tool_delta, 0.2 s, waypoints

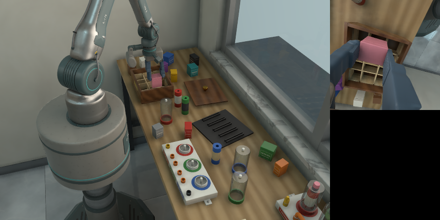R -83 872 1369, 0 100 0, -95 0 -30, 50. Base. Camera 1000, -1 62 79, 100 1 0

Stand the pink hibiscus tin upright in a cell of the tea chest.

R499500524499499500490 B500500500
